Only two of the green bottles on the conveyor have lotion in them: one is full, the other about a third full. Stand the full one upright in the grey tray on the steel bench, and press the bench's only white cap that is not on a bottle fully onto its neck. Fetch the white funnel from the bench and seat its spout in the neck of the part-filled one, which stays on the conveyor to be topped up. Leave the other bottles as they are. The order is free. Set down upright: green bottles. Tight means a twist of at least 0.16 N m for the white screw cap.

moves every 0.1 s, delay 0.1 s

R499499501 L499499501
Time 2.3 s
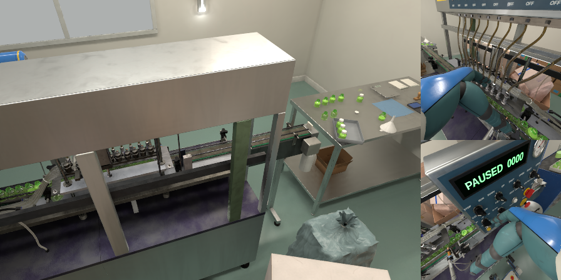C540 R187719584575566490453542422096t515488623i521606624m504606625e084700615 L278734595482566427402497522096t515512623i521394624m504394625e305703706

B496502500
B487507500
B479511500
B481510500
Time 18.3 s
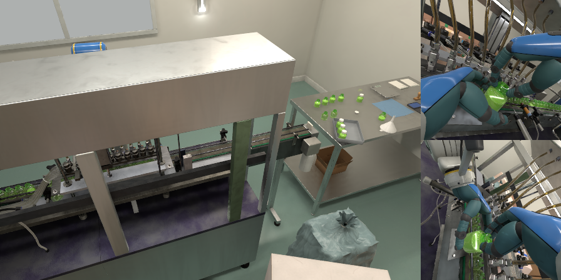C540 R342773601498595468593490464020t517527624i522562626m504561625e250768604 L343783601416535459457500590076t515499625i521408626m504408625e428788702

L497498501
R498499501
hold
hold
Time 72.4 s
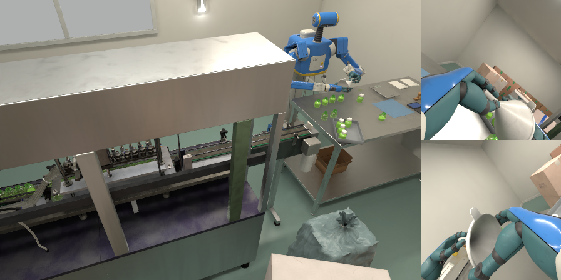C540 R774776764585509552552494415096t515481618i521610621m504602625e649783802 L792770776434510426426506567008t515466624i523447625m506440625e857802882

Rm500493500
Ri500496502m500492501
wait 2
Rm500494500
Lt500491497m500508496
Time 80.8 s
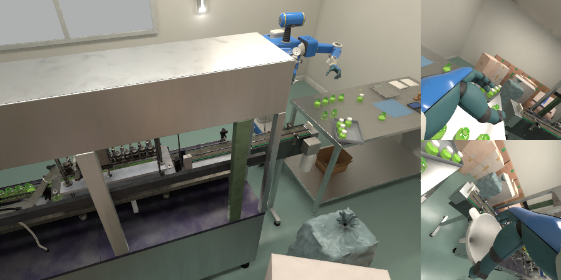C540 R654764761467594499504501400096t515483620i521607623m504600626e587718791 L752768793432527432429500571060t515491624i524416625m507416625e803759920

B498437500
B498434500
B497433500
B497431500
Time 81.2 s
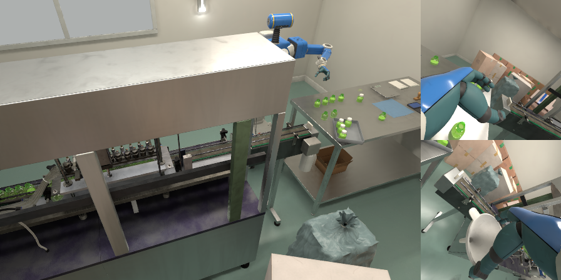C540 R625764752467594499504501400096t515483620i521607623m504600626e555718781 L722768784432527432429500570060t515491624i524416625m507416625e770759910

B497430500
B497428500
B497425500
B498426500
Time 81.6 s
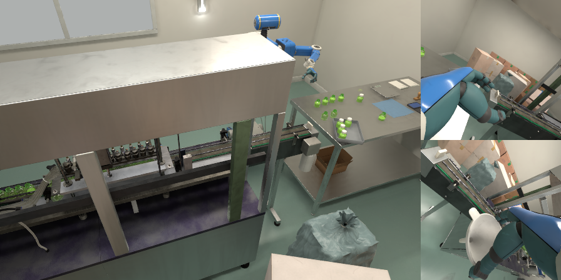C540 R595764743467594499505501400096t515483620i521607623m504600626e525718772 L693768775432527432429500570060t515491624i524416625m507416625e741759901

B497425499
B497423499
B497422500
B497423500
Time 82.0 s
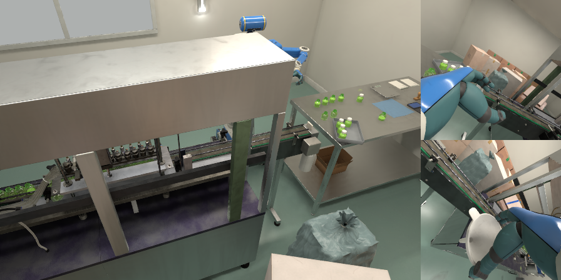C540 R568764734467594499504501400096t515483620i521607623m504600626e502718765 L666768766432527432429500571060t515491624i524416625m507416625e717759893

Rt498504501 B497423500
B497422500
B497421500
B497423500
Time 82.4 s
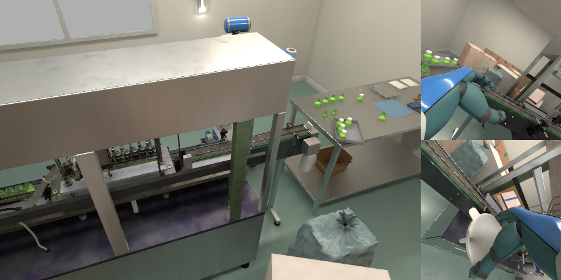C540 R532764723467594499504501400096t515483620i521607623m504600626e462718753 L630768755432527432429500571060t515491624i524416625m507416625e677759881

B497423499
B497423499
B497424500
B497426500
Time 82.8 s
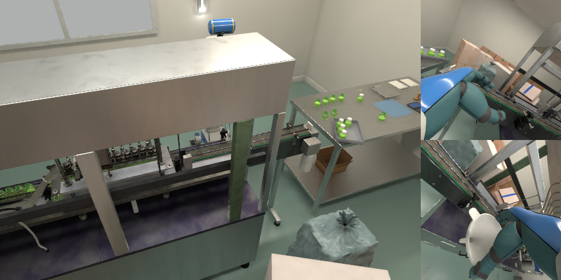C540 R500764714467594499504501400096t515483620i521607623m504600626e431718743 L598768746432527432429500571060t515491624i524416625m507416625e646759872

B497427500
B497427500
B497428500
B497430500
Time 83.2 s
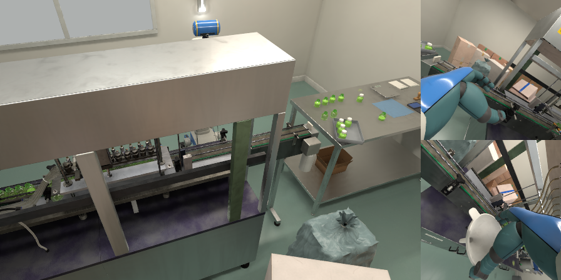C540 R474764706467594499504501400096t515483620i521607623m504600626e409718736 L572768738432527432429500571060t515491624i524416625m507416625e624759865

B497432500
B497435500
B497436499
B498439499
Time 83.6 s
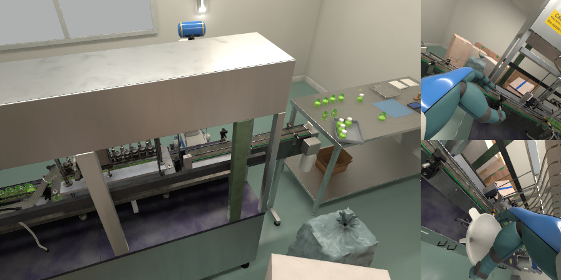C540 R446764698467594499504501400096t515483620i521607623m504600626e380718728 L544768729432527432429500571060t515491624i524416625m507416625e596759856

B498442500
B498444500
B498447500
B498449500
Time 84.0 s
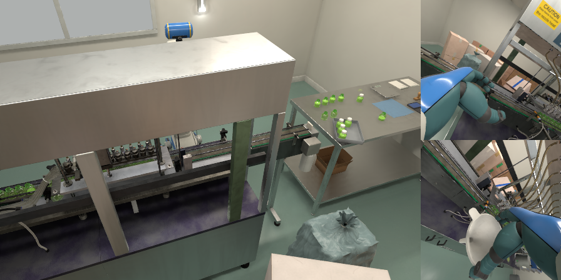C540 R420764690467594499504501400096t515483620i521607623m504600626e351718719 L518768721432527432429500571060t515491624i524416625m507416625e566759847

B498452500
B498455500
B499459500
B499462500
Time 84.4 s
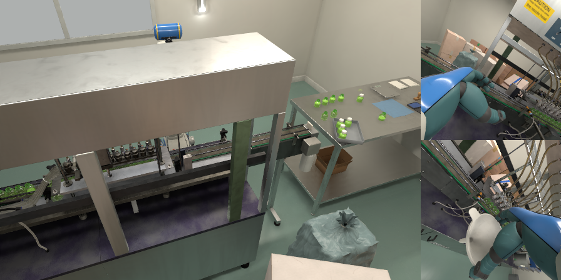C540 R403764684467594499504501400096t515483620i521607623m504600626e336718715 L501768716432527432429500571060t515491624i524416625m507416625e552759843

B498466500
B498469500
B499472500
B499475500
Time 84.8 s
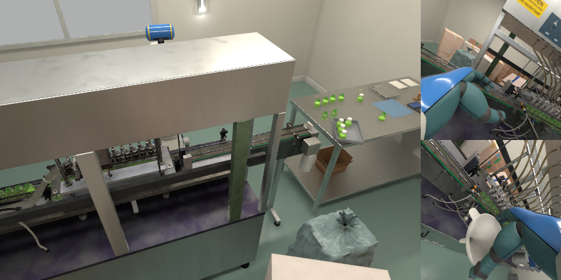C540 R389764680467594499504501400096t515483620i521607623m504600626e322718710 L487768712432527432429500571060t515491624i524416625m507416625e538759839

B499479500
B499483500
B500487500
B500490500
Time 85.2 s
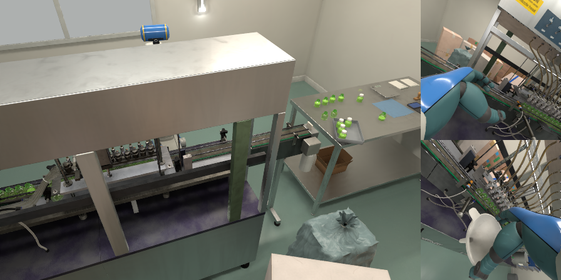C540 R381764678467594499504501400096t515483620i521607623m504600626e313718708 L479768709432527432429500571060t515491624i524416625m507416625e529759836

B500494500
hold
hold
hold
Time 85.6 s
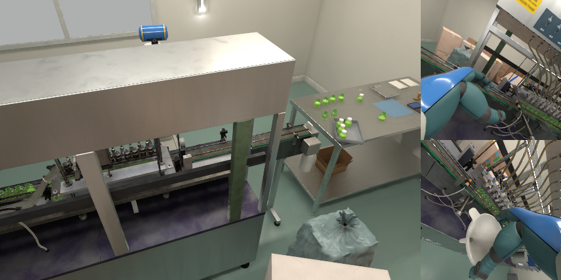C540 R379764677467594499504501400096t515483620i521607623m504600626e310718707 L477768709432527432429500571060t515491624i524416625m507416625e526759835

B501498500
Rt500504501i499496501 B503493500
B507486500
B510478500
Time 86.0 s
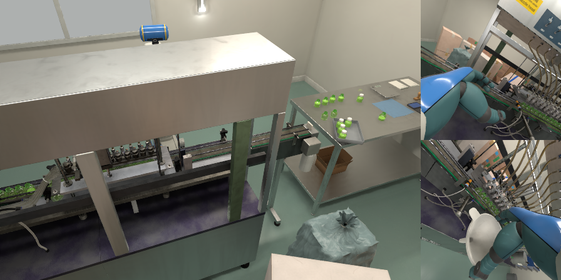C540 R379764676467594499504500400096t515483620i520606623m504600626e308718705 L477768708432526432429500571060t515491624i524416625m507416625e524759833

B514471500
B517465500
B521459500
B523453500
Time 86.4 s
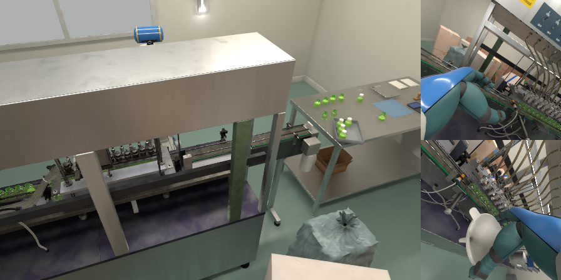C540 R368764666467594499504500400096t515483620i520606623m504600626e300718697 L466768698432527432429500571060t515491624i524416625m507416625e516759824

B525448500
B527444500
B529441500
B531438500
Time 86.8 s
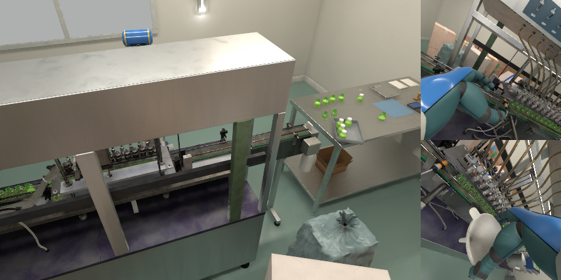C540 R350764648467594499504501400096t515483620i520606623m504600626e283718680 L448768680432527432429500571060t515491624i524416625m507416625e499759807

Rt498504501i501496501 B532435500
B532434500
B532434500
B531436500
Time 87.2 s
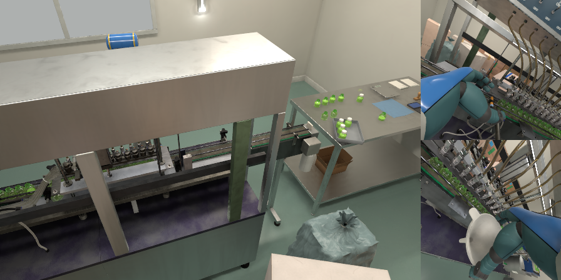C540 R329764626467594499504501400096t515483620i521606623m504600626e262718659 L427768658432527432429500571060t515491624i524416625m507416625e478759786

B530438500
B529440500
B528443500
B525448500
